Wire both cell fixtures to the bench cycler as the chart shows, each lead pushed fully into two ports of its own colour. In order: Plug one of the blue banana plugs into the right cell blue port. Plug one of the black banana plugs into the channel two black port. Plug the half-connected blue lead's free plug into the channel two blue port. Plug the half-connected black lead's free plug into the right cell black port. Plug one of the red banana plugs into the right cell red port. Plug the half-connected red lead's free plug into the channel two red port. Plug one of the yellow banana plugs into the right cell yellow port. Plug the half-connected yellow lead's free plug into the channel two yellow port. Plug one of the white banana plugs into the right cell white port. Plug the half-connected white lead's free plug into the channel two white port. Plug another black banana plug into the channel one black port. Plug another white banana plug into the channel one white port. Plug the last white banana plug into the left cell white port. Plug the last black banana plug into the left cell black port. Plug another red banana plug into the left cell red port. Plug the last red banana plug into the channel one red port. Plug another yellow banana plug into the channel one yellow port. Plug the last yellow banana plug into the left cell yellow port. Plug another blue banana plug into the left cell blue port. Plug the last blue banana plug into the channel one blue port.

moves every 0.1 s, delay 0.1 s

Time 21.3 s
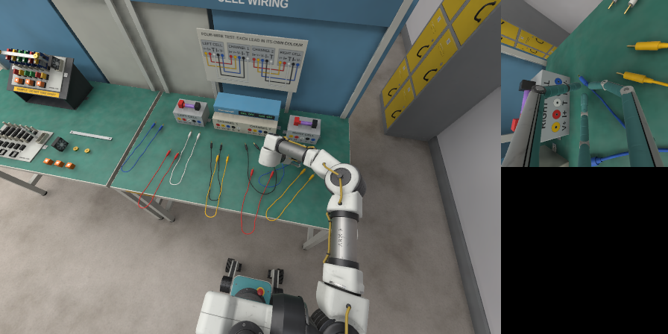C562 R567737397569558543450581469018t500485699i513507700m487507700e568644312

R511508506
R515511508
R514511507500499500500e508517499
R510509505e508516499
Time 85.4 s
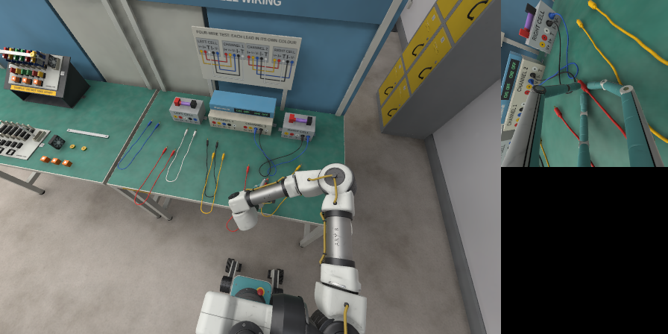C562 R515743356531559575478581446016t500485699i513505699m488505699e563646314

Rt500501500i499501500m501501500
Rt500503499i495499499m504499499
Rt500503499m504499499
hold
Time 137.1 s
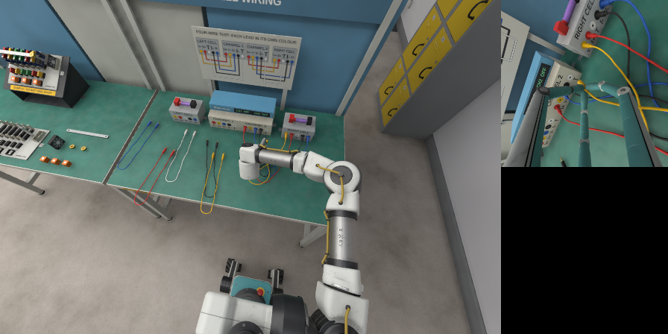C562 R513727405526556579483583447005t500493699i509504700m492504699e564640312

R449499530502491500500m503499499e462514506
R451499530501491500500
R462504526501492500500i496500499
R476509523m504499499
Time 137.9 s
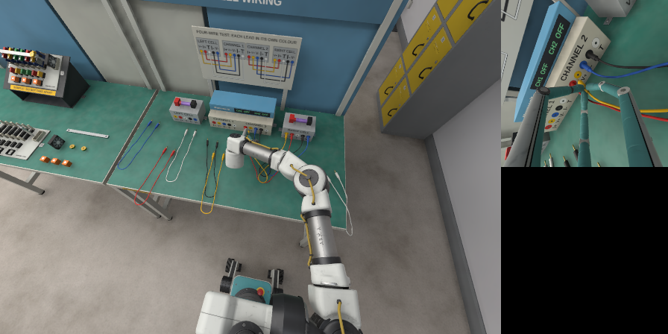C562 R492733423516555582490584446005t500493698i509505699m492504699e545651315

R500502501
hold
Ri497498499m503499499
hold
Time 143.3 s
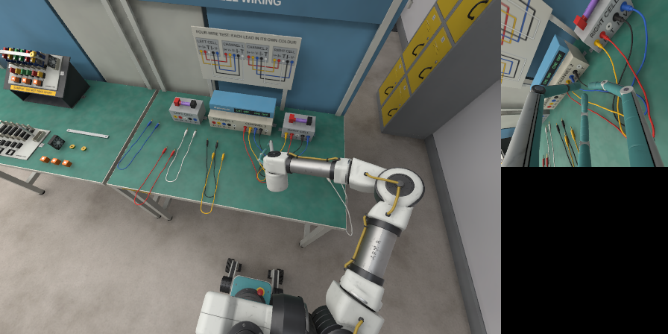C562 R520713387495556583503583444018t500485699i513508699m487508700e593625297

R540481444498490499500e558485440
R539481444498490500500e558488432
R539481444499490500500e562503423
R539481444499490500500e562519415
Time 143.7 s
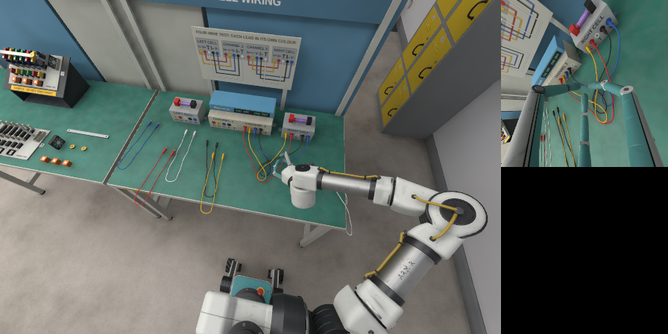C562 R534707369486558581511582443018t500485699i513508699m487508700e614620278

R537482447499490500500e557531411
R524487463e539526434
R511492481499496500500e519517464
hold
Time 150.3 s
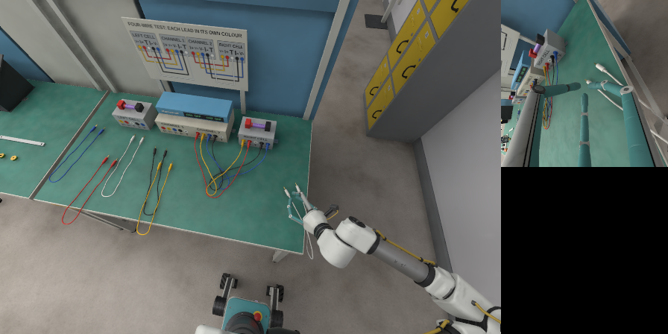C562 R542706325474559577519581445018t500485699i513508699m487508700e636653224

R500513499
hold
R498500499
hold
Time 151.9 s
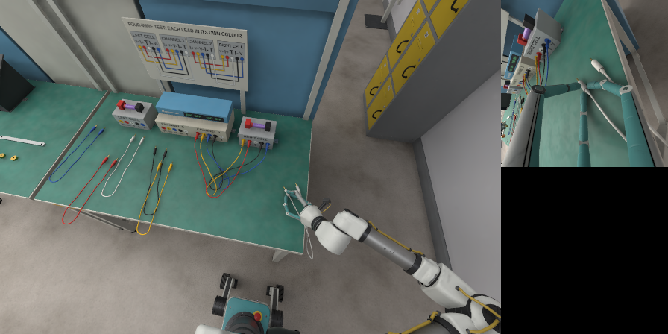C562 R539719332465558573525581447016t500485699i513505699m488505699e635656229

Ri501505501m498505501
hold
Ri500504501m500504501
Rt500504501i496501501m504500501
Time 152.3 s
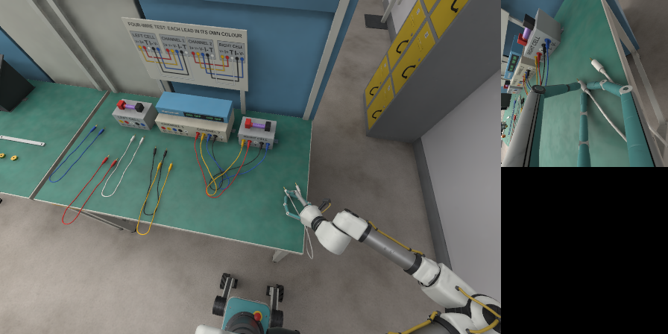C562 R539719332465558573525581447016t500485699i513505699m487505699e635656229

Ri496500501
Rt500504500
Rt500501499i497501499m503501499
Rt500501500i498502500m502502500
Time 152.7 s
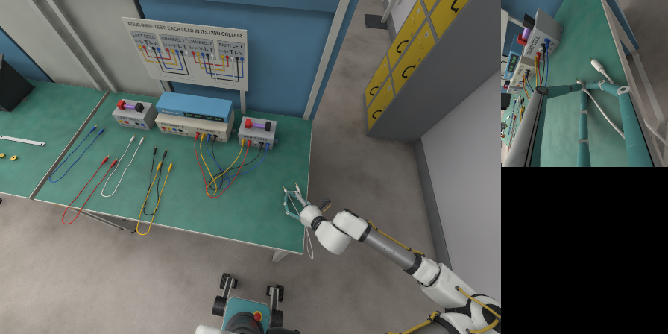C562 R539719332465559573525581447010t500489699i511503699m489503699e635656229

Ri497502500m503502500
Rt500501499i496501499m504501499
Rt500502499i495500499m505500499
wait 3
R499499500
R499498500
R499496499
R499494499
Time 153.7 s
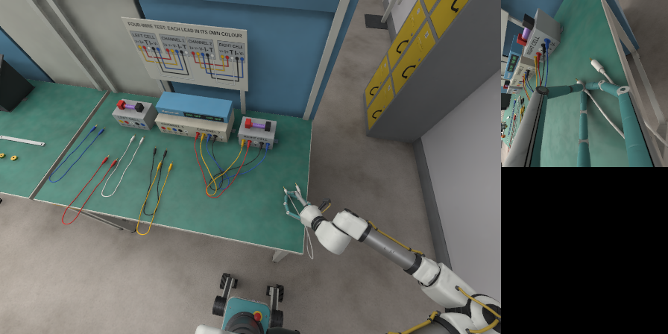C562 R539719332465559573525581447008t500490699i510503700m490503700e635656229

R498490499
R498485499t500499501i499501500m501501500
R498481499
R499483499m500501500
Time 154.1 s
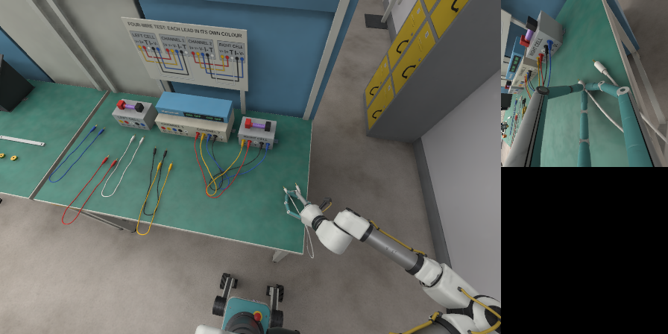C562 R539716332465559573525581447007t500490699i509504700m491505700e635656228

R499489499
hold
hold
hold
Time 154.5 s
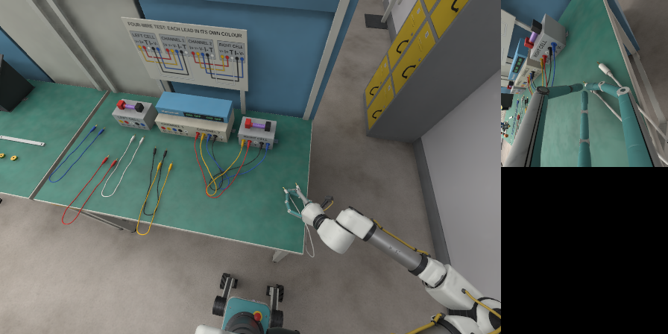C562 R539712332465559573525581447007t500490700i509505700m491505700e635654228

R504501487t500497500i503502500m497502500
R509503477t500495500i505503500m495503500
R510502477
Ri502501500m498501500
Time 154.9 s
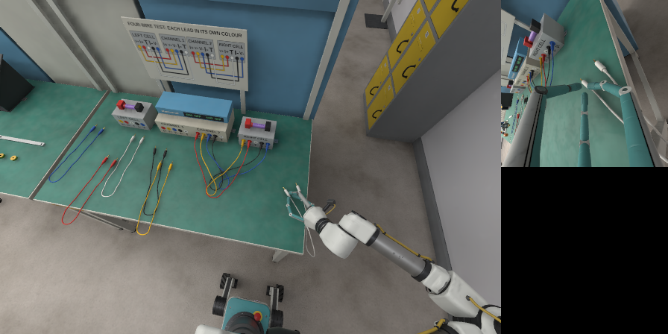C562 R541713327465559573525581447016t500486700i513507700m488507700e637655224

R500500496
Re500496499
hold
hold
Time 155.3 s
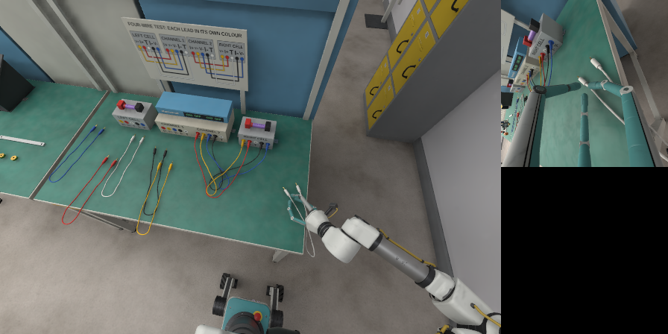C562 R542713326465559573525581447018t500485700i514507700m487508700e637655220

hold
R496504506500498500500
R494508513500495500500
R492512517500494500500
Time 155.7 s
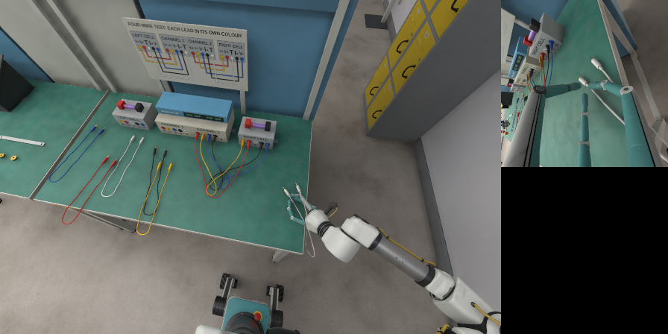C562 R542714327464559573526581447018t500485700i514507700m487508700e637654221

R493512517501494499500
R494510511
R496509506
R497506502500500500500
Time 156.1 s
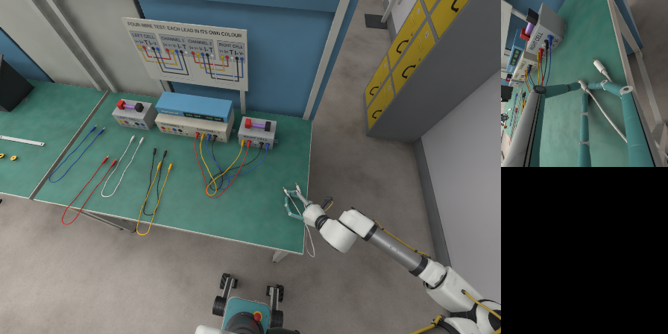C562 R539718332460558570530581450018t500485700i514507700m487508700e636655226

Ri500501500
Ri500503500
Rm499504501
Ri500504501
Rt500504500i498502501m502502501
Rt500505500i496501501m504501501
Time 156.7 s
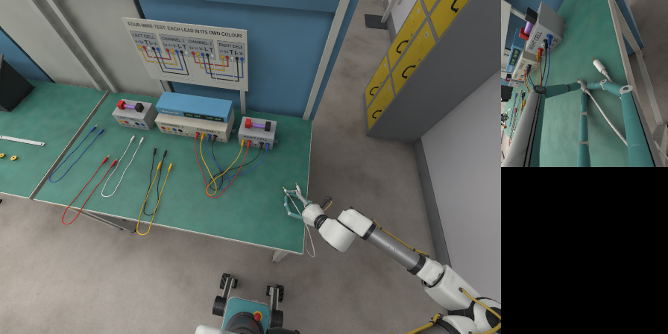C562 R539719332460558571529581450016t500485700i513505699m487505699e636655227

Rt500503499i498501500m502501500
Rt500503499i496500499m504500499
Rt500501500i497501500m503502500
Rt500502499i496501499m505501499
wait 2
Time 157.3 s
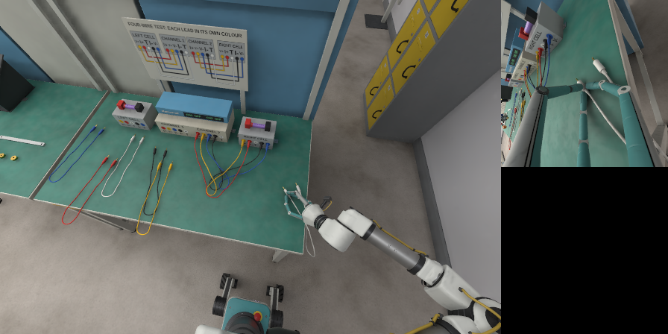C562 R539719332460558571529581450008t500490699i511503699m490503699e636655227

Rm504501499
Rt500501500
hold
R499499499
R499498499
R499497499
R499496499m504500499
R499493499t500501500
R498489499
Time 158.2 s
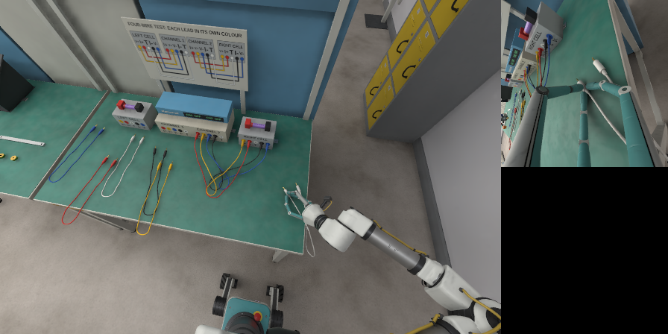C562 R539719332460559570529581449008t500491699i511505699m490504699e636655227

R498484499
R498481499
R499484499
hold
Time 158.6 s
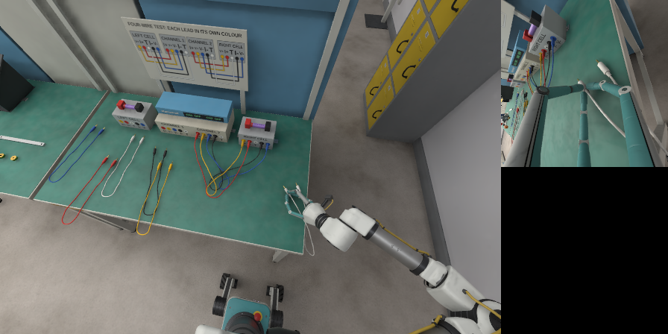C562 R539714332460559571529581449008t500491699i511505699m490504699e636654226

hold
Rt500501500i498499500
Rt500498501i501500502m498501502
Rt500498501
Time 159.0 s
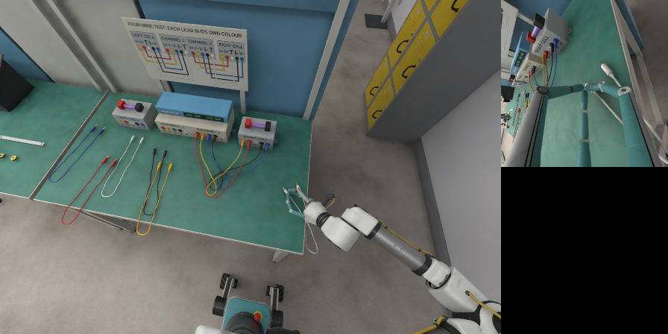C562 R539712332460559571529581449003t500492699i507504698m493503698e636653226

Ri501501501m499501501
hold
hold
hold
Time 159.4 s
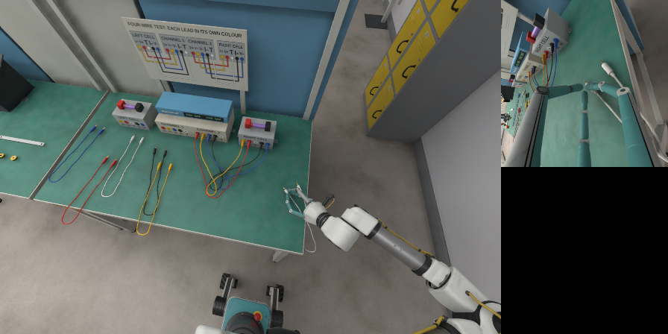C562 R539712332460558571529581449007t500490700i508505700m492505700e636653226

hold
hold
hold
hold
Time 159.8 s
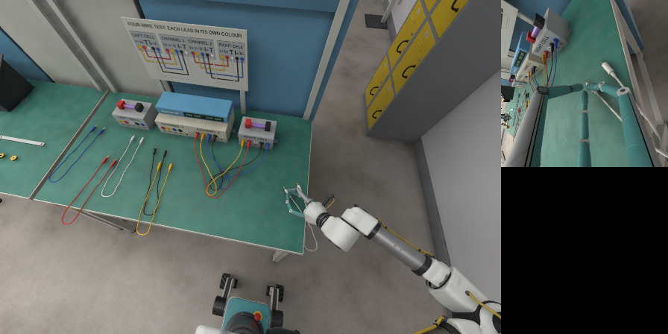C562 R539712332460558571529581449007t500490700i508505700m492505700e636653226

hold
hold
hold
hold
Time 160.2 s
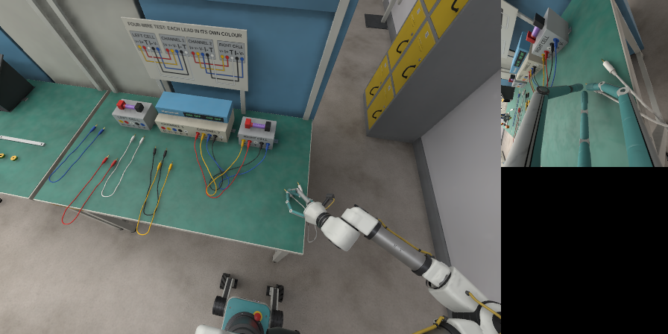C562 R539712332460558571529581449007t500490700i508505700m492505700e636653226

hold
hold
hold
hold
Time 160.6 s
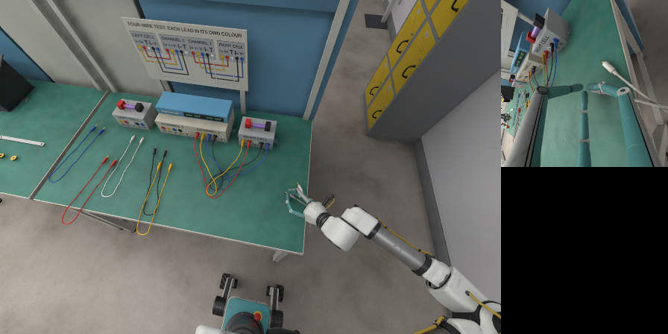C562 R539712332460558571529581449007t500490700i508505700m492505700e636653226

hold
R505501488t500497500i503501500m497502500
R511502478t500495500i505503500m495503500
R511502478
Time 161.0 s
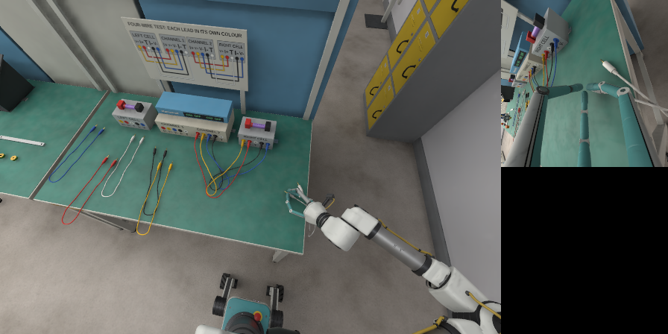C562 R540712331460559571529581449009t500489700i509505700m491505700e636653225

hold
Rt500499500
hold
hold
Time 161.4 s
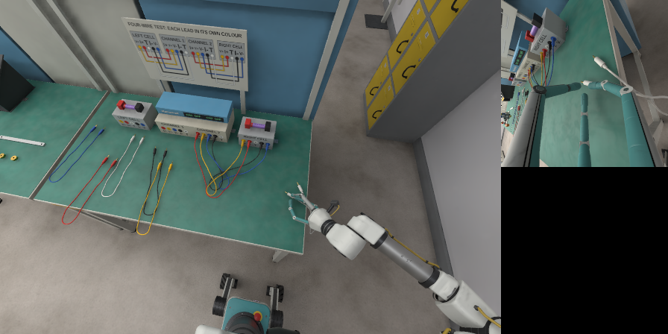C562 R543713326460558571529581449018t500485700i513508700m487508700e637654218

hold
hold
hold
hold
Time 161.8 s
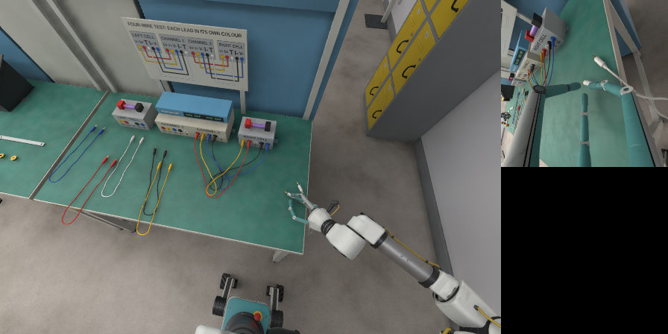C562 R543713326460559571529581449018t500485700i513508700m487508700e637654218

R502501500499492500500
R505502501499486500500
R510502505500481500500
R510501507501480500500
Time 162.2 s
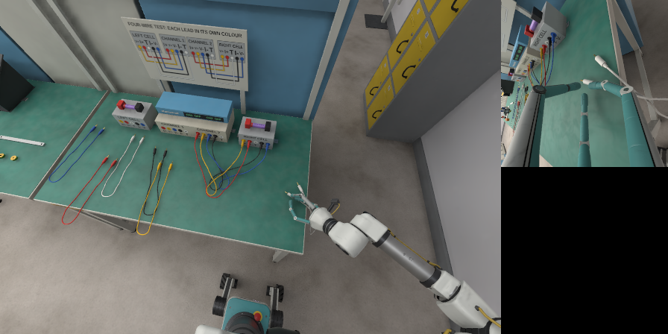C562 R543714326457559568532580450018t500485700i513508700m487508700e638654217

R510501508501480500500e500508498
R510501507501479501500
R505503507502482501500
R499507507502486501500
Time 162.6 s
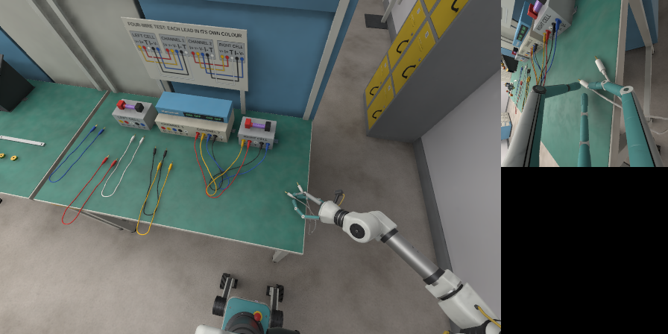C562 R546715328441560554544580459018t500485700i513508700m487508700e638656216

R494510507501492501500
R493511505
R494507502
R496504500
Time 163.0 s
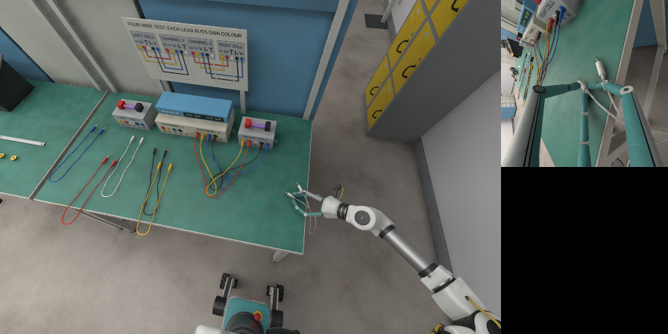C562 R546718330434559547548581466018t500485700i513508700m487508700e637660220

hold
hold
Ri501504501m499504501
R498501499i501505501
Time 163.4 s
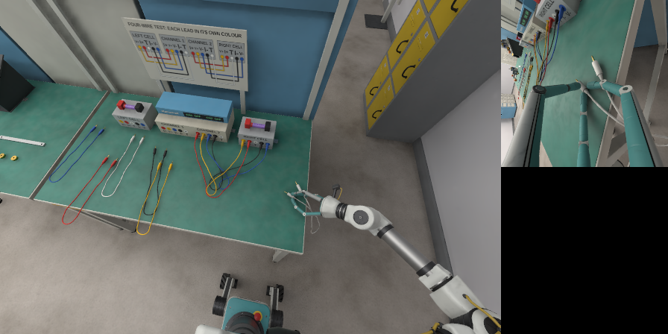C562 R545719331434558547547581466016t500485700i513505699m487505699e637660220

Rm499505501
Ri501506501m499506501
Rt500502500i499504501m501504501
R497501499t500502499i498502500m501502500
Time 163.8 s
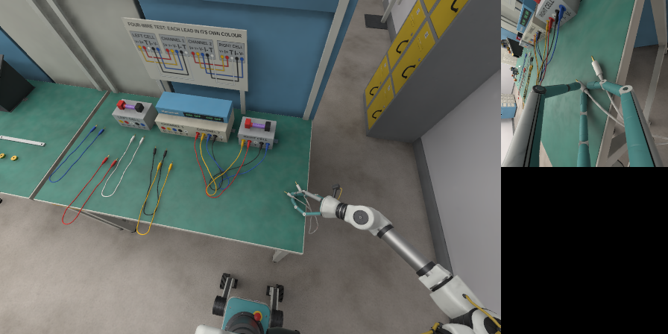C562 R545719331434558547547581466016t500485700i513505699m487505699e637660220

R497500498t500503499i496500499m504500499
Rt500503499
hold
Rt500501500i498501500
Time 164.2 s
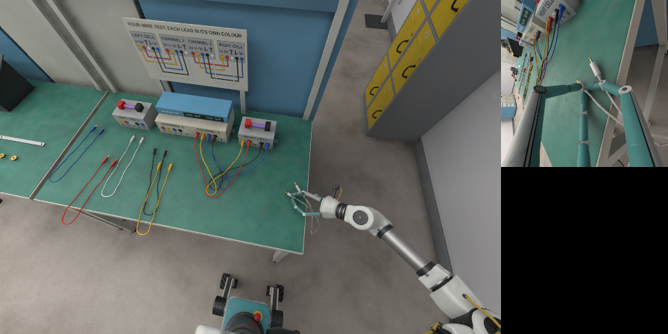C562 R545719330434558547548581466010t500488699i510504698m490504698e637660220

R498499499
Ri498501500
Rm502501500
hold
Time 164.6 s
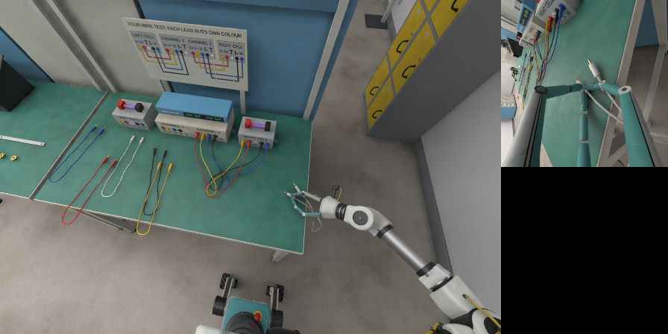C562 R544719330434559547548581466009t500489699i510504698m490504698e637660220

Rt500501500
hold
Rm502500500
Ri498500500
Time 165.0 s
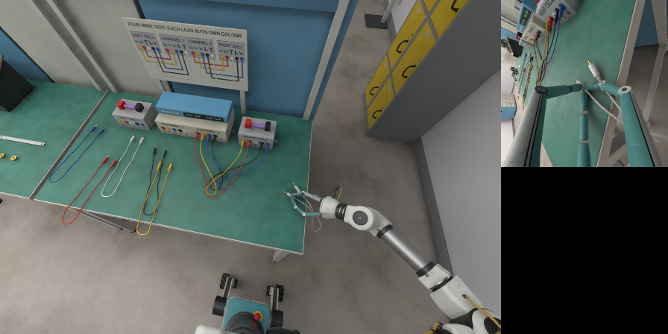C562 R544719330434559547548581466008t500490699i510504698m491504698e637660220

hold
Ri497500500
Rt500501500
hold
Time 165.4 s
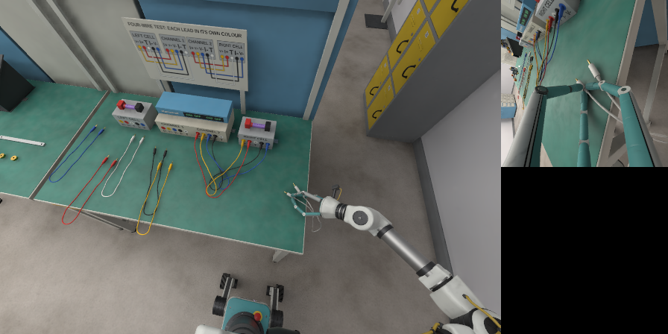C562 R544719330434559547548581466007t500490699i509504699m491504698e637660220

hold
hold
R498499500t500501500m503500500
R496500501
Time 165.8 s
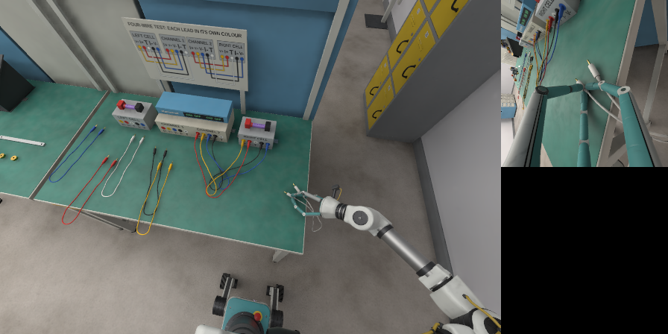C562 R544719330434559547548581466007t500490699i509503699m491504698e637660220

R492499504
R487499507i497500499
R484499510t500502499
R483498511
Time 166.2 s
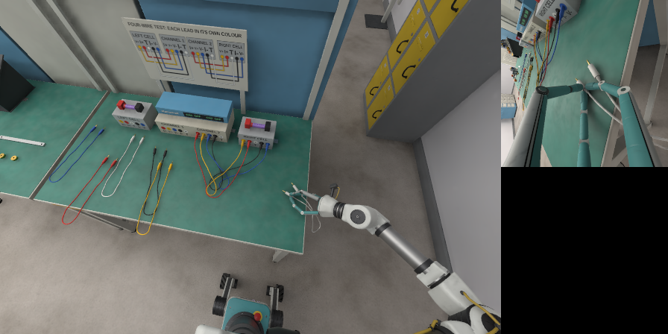C562 R542719332434559547548581466007t500490699i509503699m491504699e636660222

R483498511
R483497510t500501500
R483495510501501499500m503499499
R483493510501503500500
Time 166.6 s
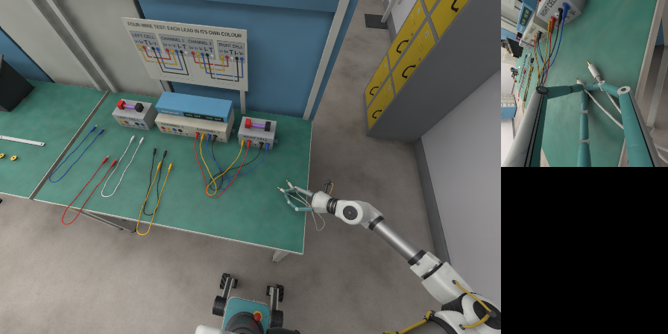C562 R537719335434559547548581466006t500491699i509504699m491504699e635660228

R483490509501505500500e496490514
R483489509500506500500i497499499e495486516
R484487509500506500500e494483517
R484488508500506499500e494484516
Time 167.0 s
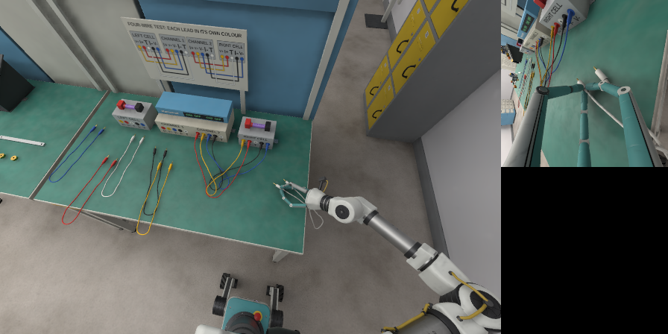C562 R532716339437558551546581464006t500492699i509504699m491504699e633657234

R489492505e496489510
R493494502e498495505
Re500502500
hold
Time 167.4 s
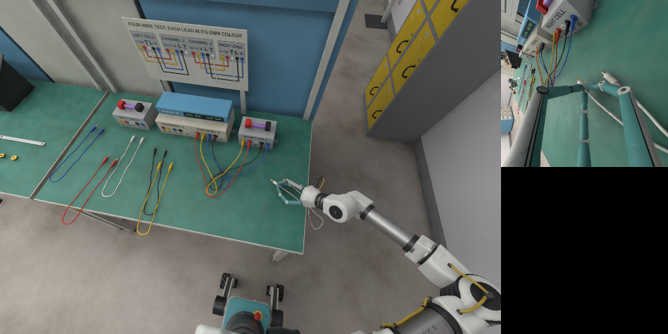C562 R529714341439559554544581462006t500492699i509504699m491504699e632652239

hold
hold
R492495502499505500500
R487491505499510500500e491468517
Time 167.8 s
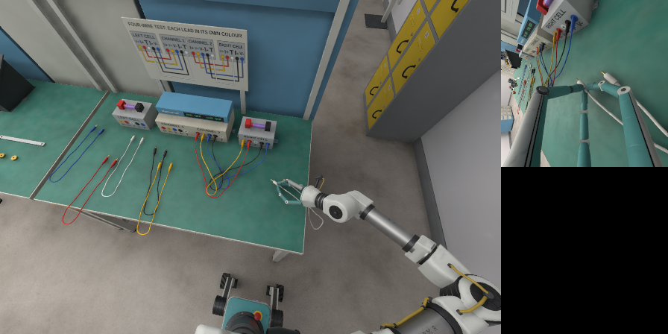C562 R529714341439559554544581462006t500492699i509504699m491504699e632652238

R482487507499514499500e484452525
R482486507499515498500e481454526
R482486507498516498500e483469524
R482487508498516499500e484484524
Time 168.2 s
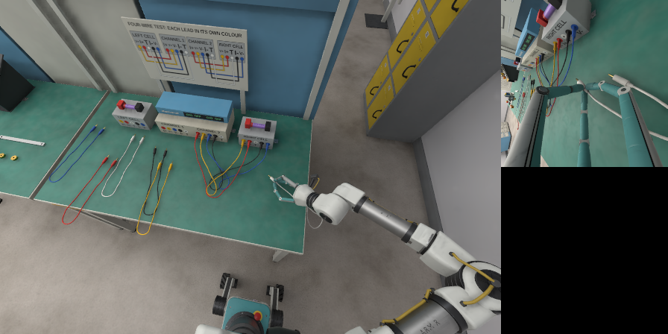C562 R524710344448559561539580455006t500492699i509504699m491504699e627639245

R482487511498517499500e482493527
R481487514499517499500e480496530
R478489517500519499500e474500537
R476493523502521500500e468503543
